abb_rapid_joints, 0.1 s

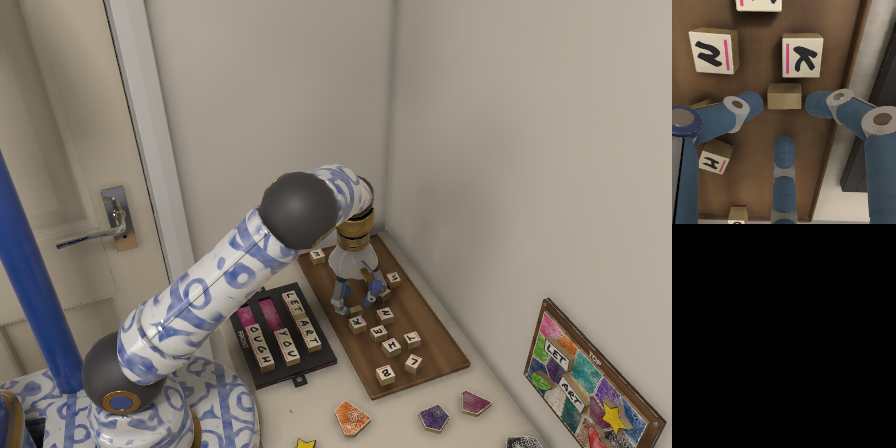R joints 6 45 52 104 -44 54 -94, 454 241 39, 1 0 -100, -94 34 -1, 37, tips 0 -26 147, 23 14 147, -22 13 146. Torso joints 498. Camera 203 -620 934, 19 76 -62, 97 -25 -1
MoveAbsJ [6.2,44.7,51.9,104.0,-43.9,53.6,-94.4], vmax, fine, tool0;
g_MoveTo 36.7;
Set_thumb [0.0,-26.3,146.7];
Set_index [22.9,13.6,147.0];
Set_middle [-22.5,13.3,146.2];
Set_torso [497.8];

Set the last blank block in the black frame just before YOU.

MoveAbsJ [6.2,45.5,51.7,104.4,-45.0,53.0,-93.6], vmax, fine, tool0;
g_MoveTo 28.9;
Set_thumb [0.0,-21.3,146.7];
Set_index [17.9,10.6,147.0];
Set_middle [-19.5,11.3,147.1];
